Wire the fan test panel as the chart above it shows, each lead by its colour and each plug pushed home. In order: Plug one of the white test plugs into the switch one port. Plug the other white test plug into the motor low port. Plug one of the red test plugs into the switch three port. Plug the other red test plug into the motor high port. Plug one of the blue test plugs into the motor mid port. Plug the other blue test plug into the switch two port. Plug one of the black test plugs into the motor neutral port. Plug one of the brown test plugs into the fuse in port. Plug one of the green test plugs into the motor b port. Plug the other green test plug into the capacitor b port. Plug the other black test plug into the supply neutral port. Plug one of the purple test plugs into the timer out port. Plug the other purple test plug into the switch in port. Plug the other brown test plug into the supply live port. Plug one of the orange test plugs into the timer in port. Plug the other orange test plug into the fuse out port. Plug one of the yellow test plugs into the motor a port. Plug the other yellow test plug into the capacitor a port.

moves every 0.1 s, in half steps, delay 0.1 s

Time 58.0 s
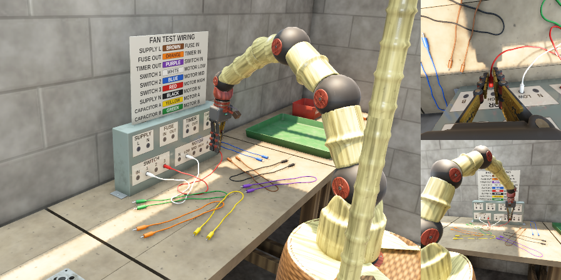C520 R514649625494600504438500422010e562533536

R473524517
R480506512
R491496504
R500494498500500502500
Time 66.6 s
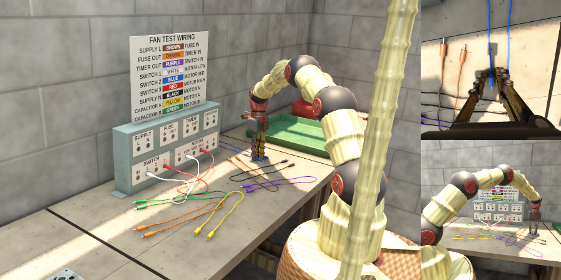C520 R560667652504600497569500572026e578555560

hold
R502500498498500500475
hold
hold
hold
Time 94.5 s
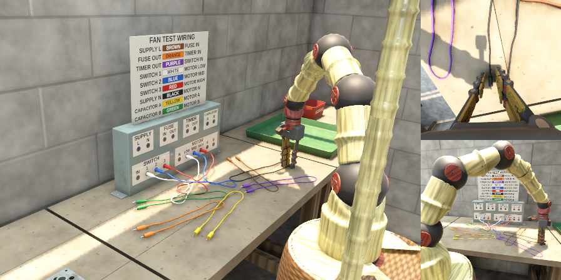C520 R593667635504600504436500577026e594537546

R501502496500500498474
hold
hold
hold
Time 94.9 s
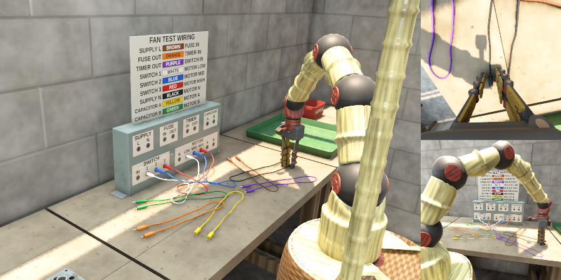C520 R593667635504600504436500577026e594537546

hold
hold
hold
hold
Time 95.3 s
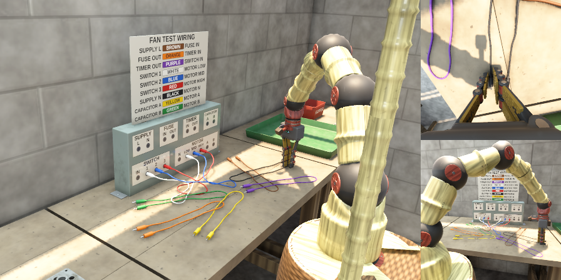C520 R593667635504600504436500577012e594537546

hold
R501500496
R501488496
R501470496
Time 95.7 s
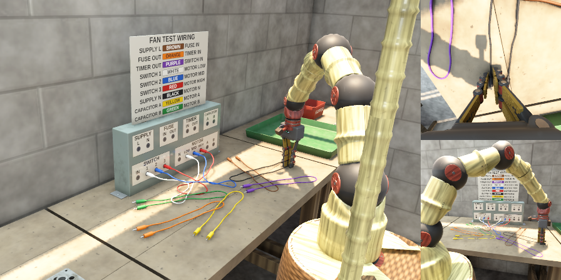C520 R593667635504600504436500577011e594537546

R500442498500494500500
R497420496500484500500
R486404490500472500500
R466398482500460500500
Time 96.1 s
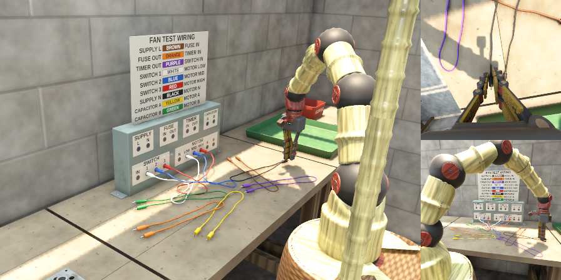C520 R593656635504600504430500572011e594533542

R438410473500452500500
R409440460500448498500
R390470453500446498500
R383488448500444500500
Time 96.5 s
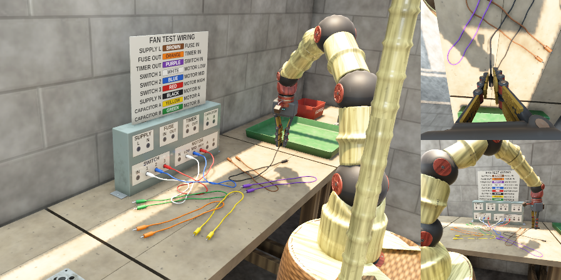C520 R579641629503600506410500544011e590523533

R383496448498444502500
R385500448498446502500
R383498448500446502500
R383498448500446502500
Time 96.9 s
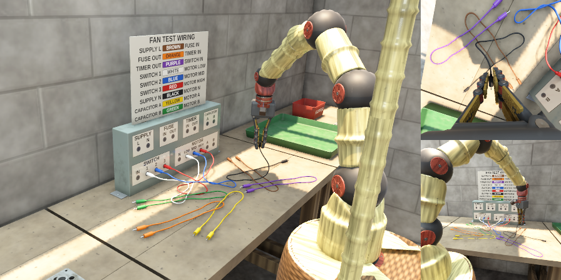C520 R555640619501600506400501506011e581520526

R381498449500446502500
R383498448500446502500
R383498448500446502500
R383498448500446502500
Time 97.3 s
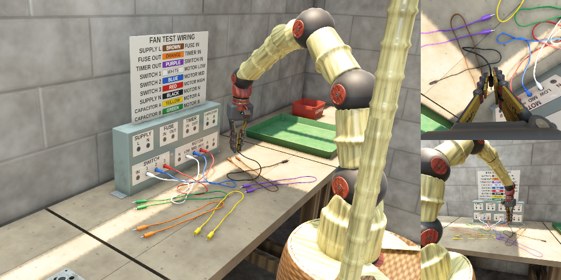C520 R530641609499600507405501468011e572519522

R383500448500446502500
R381504451500446502500
R389514459500448502500
R402532473500452502500
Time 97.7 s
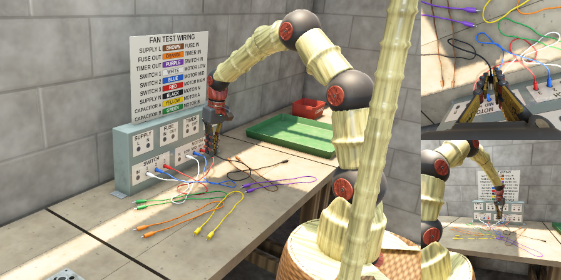C520 R506642599496600506424501435011e563521519

R424546494500462502500
R445550512500476502500
R464540523
R474522523500496502500
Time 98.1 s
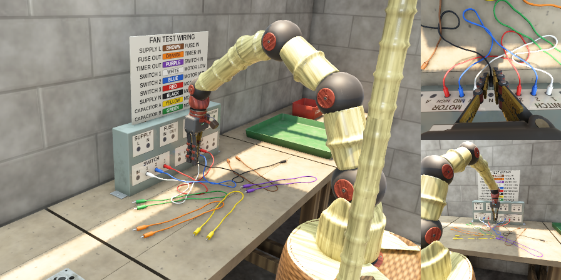C520 R491651598495600504442501419011e553528523

R482506515
R493500505
R500498500
hold
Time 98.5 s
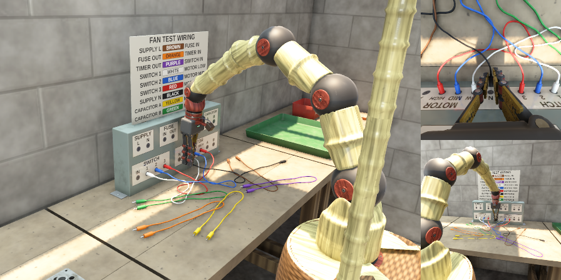C520 R488654601494600505443500418011e549532526

hold
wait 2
R502498500
hold
hold
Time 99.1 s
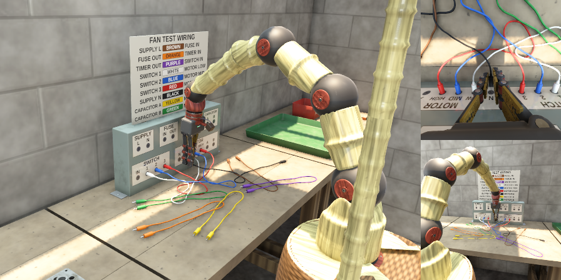C520 R488654601494600505442500418011e549532526

R502496498
hold
hold
R496496501
R492494503
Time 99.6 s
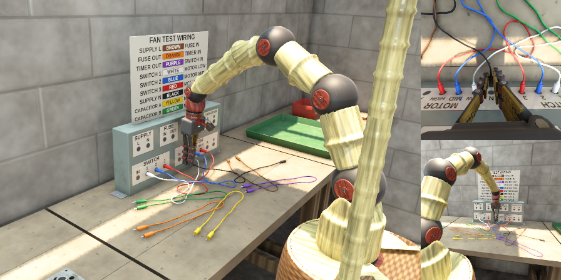C520 R488654601494600505442500418011e550532526

R491494506
R492496503
R494496503
R494496503502500502500
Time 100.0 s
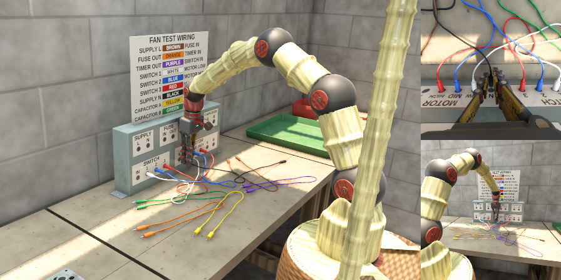C520 R486654603494600504442500418011e548533527

R495496505503500506500
R496496503506500509500
R496494503508500513500
R496492503510500512500
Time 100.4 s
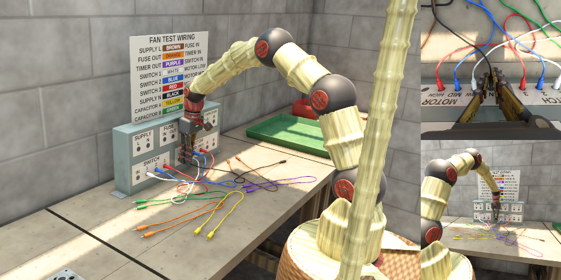C520 R486654603492600505442500418011e549533527

R491490506
R487488508
R486488511
R484488513
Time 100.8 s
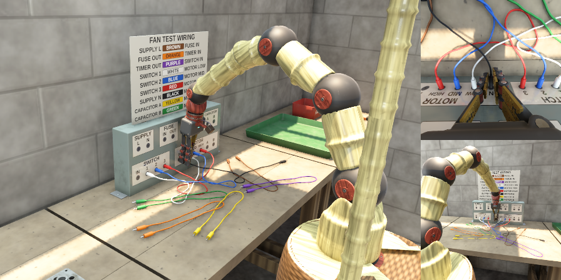C520 R485654604487599509442500418011e550532526

R482488513
R482488513
hold
hold
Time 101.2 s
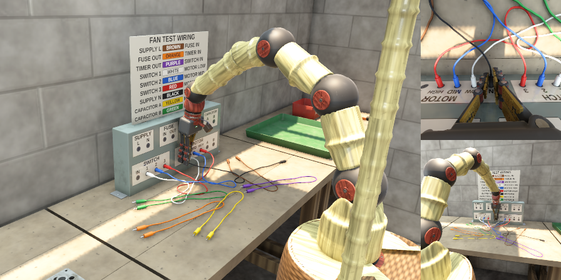C520 R484654604488599508442500418011e549533527

R493490505
R496492503
R498492500
hold
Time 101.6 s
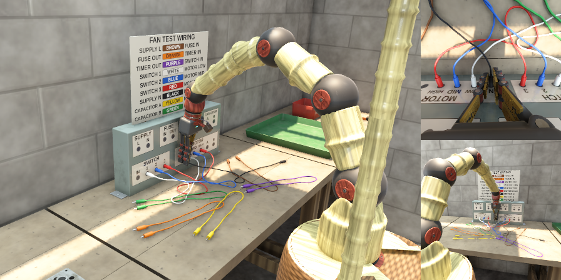C520 R484654604488599509442500418011e549533527

hold
R496492501503500504523
hold
hold
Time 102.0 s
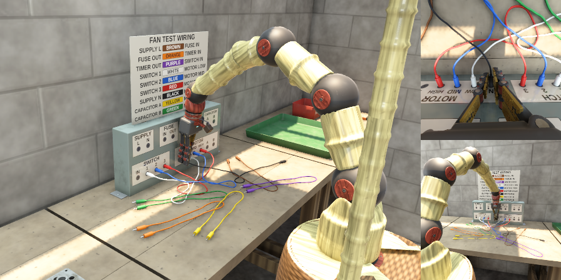C520 R484654604487599509442500418011e550532526

hold
R500494500
hold
hold
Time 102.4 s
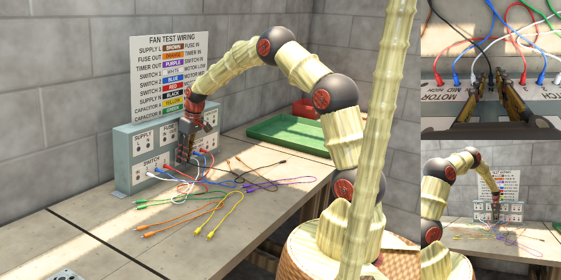C520 R483653605486598510442500418030e550532526

hold
R504486497
R505470495
R517456491500504500500
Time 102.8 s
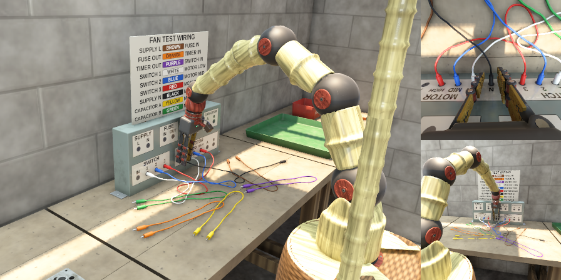C520 R484652605486598510442500418034e550532526

R532450486498510498500
R553460500498522498500
R571476532497536496500
R586494558495548495500
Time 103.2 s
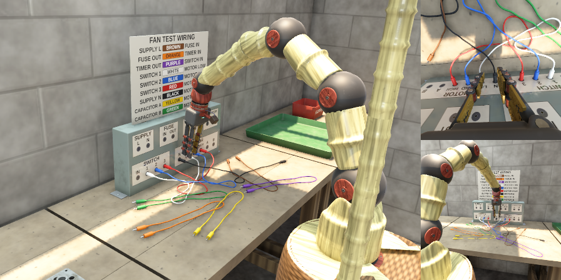C520 R491644604487599511434500425034e555526522

R589500573493554495500
R589502577493556495500
R591500577493556495500
R587500574495554497500
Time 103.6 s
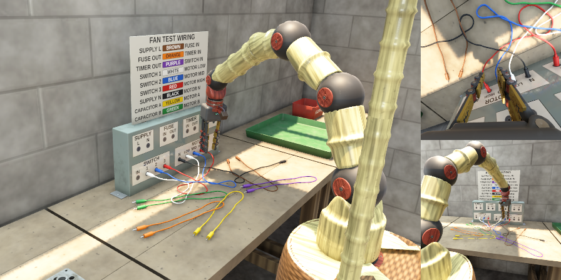C520 R509644620495599509411500455034e560528529

R581502566495550497500
R569508556495542497500
R557514544496534499500
R540520531498524498500
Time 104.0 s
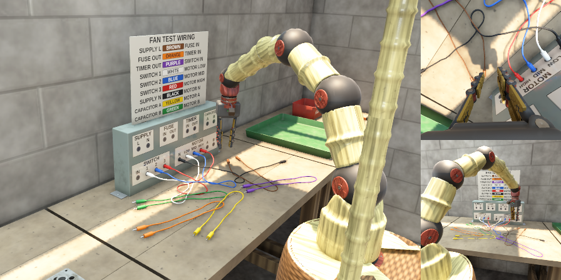C520 R525646633499600506401500487034e564534539

R522524518500514500500
R509520504
R502510498
hold
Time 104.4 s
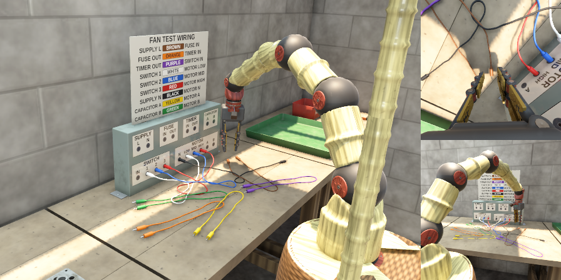C520 R529651637499600505400500496034e566538544

hold
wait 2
R499496496
hold
hold
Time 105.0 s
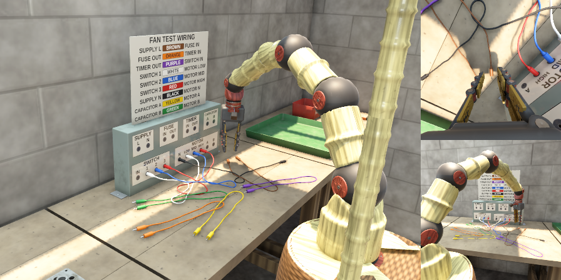C520 R529651637500600505400500496034e566538544

hold
R500510498500500500492
R500528498
R500546498
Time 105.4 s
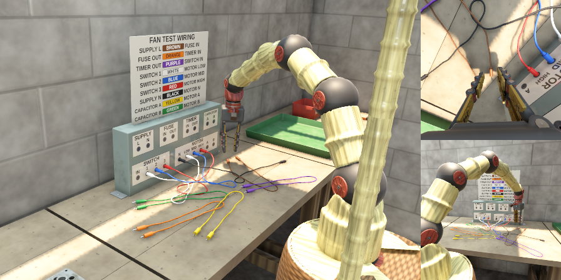C520 R529653637500600505400500496034e566539544

R500550498
R500546498502498500500
R500540498
R500530498
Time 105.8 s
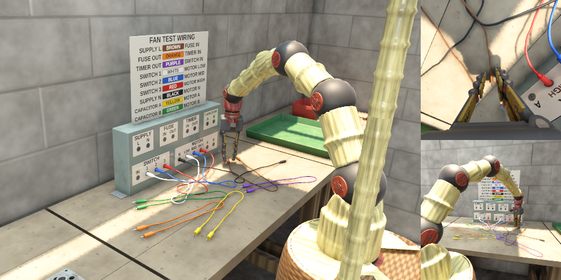C520 R529663637500600505400500495026e564543547

R500520498
R502508498
hold
hold
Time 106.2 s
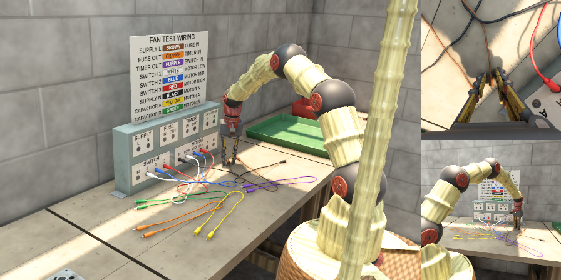C520 R529667637500600506400500495026e564546548

R501502496500500500474
hold
hold
hold
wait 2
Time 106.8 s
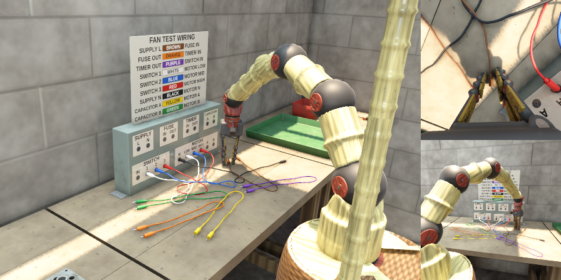C520 R528667637499600505400499495024e564546548

R504500497
hold
hold
hold
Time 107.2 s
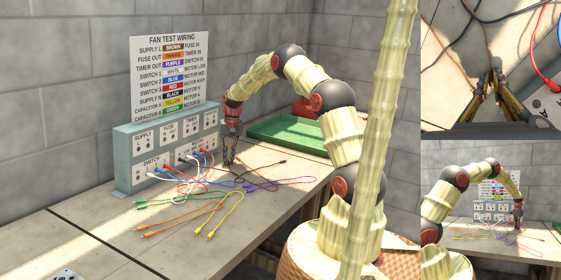C520 R528667637499600505400499495012e564546548

R501494496
R501478496
R502454498
R502426498500496500500
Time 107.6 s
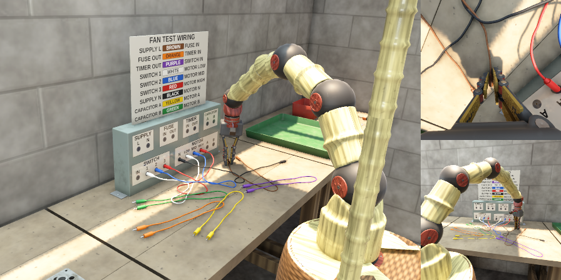C520 R529667637500600505400500495011e564545548

R499408494500490500500
R493392485500480498500
R483386473500472498500
R468394447500468500500
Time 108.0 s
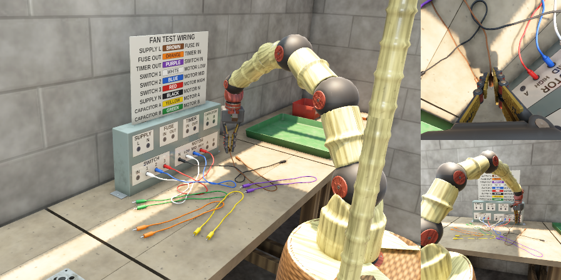C520 R528650636499600506401500487011e566537543

R453412423500466500500
R442438403500464498500
R434458392498464498500
R431470389498466500500
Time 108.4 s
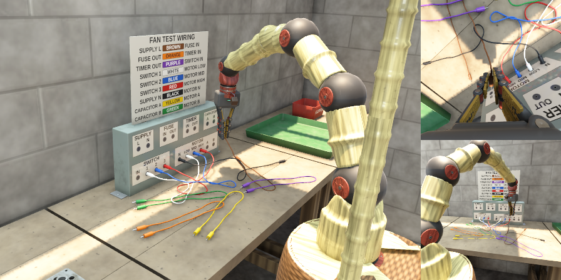C520 R521633625498600506405500467011e565525530

R433472388498466500500
R433474388498466500500
R433474388498464500500
R429474389498464500500
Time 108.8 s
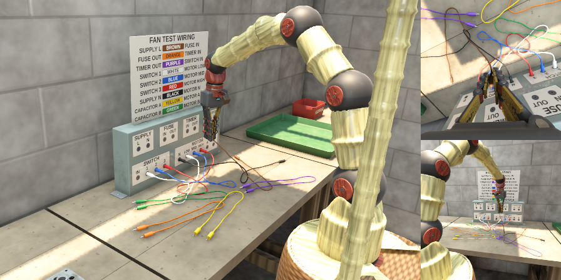C520 R506626600498600506418501443011e563517516

R426478396498466500500
R419488421498468500500
R414502455498472500500
R424512496498480500500
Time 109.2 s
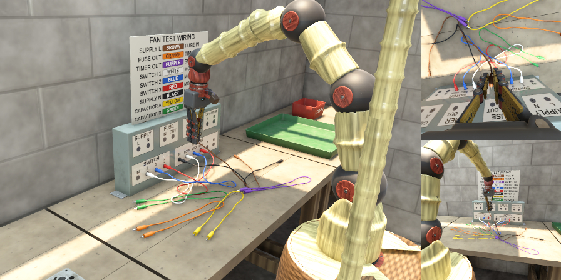C520 R491622580497600505434501425011e560514506

R439518523498488502500
R457512532
R474506525
R488498512
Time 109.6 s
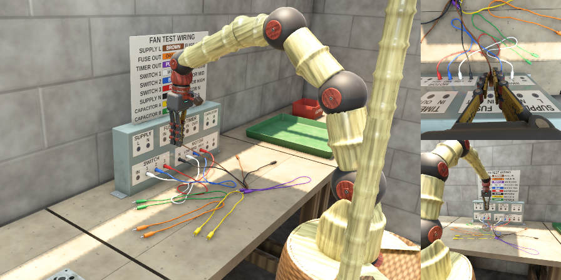C520 R477626582496600503442500418011e551520511

hold
hold
hold
hold
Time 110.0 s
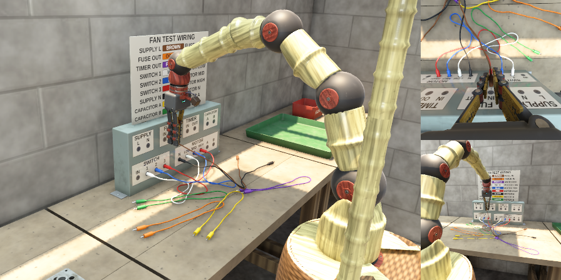C520 R475626584496600504442500419011e550521512

hold
hold
R502498502
hold
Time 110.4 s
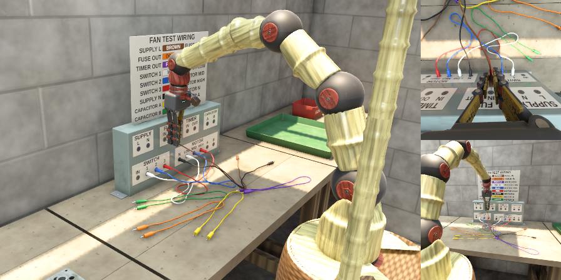C520 R475626584496600503442500419011e550521512

hold
hold
R498496502
R493496505
R491496508
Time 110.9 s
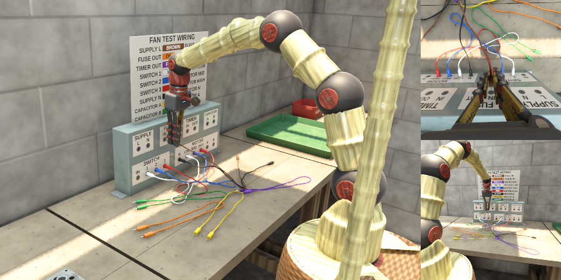C520 R475626585496600503442500419011e549521513

R493498505
R495496505
R494496503
R497496505500500502500
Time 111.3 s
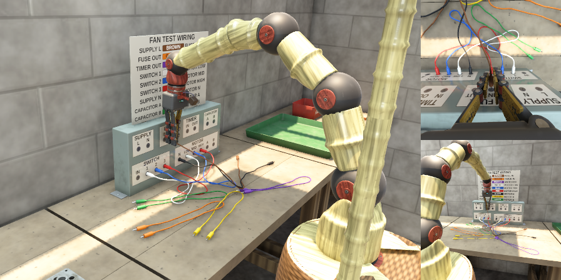C520 R473626586496600503442500419011e548523514

R497496505503500504500
R497496505503500506500
R495494505505500505500
R491494508
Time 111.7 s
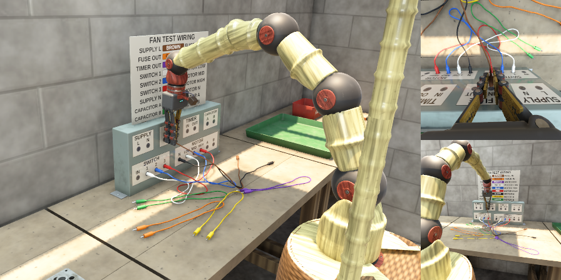C520 R472626586495600504442500418011e548523514

R490492510
R488490510
R486490513
R484490513
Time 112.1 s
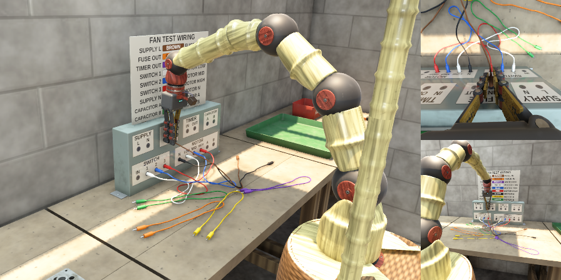C520 R472626587495600504442500418011e547524515

R482490515
hold
hold
R495492507
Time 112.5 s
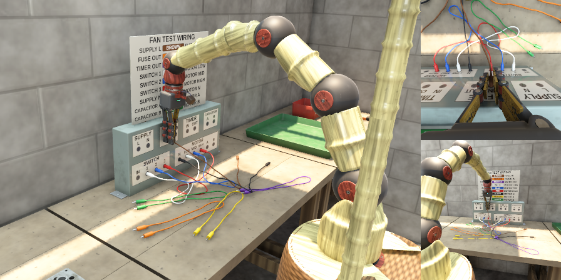C520 R470626588496600503442500418011e545525516

R498494502
hold
hold
R498494502503500504523
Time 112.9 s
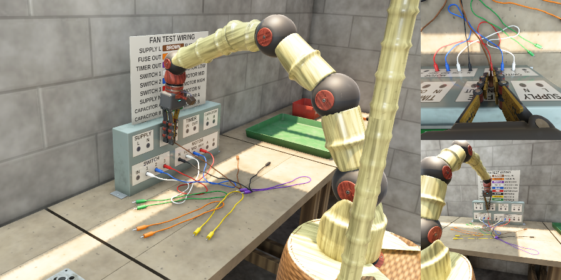C520 R470626588494600504442500418011e546524515

hold
hold
hold
hold
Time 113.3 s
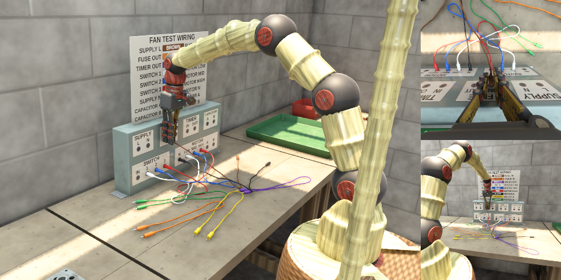C520 R470626588494600505442500418014e547524515

hold
hold
hold
R504494499
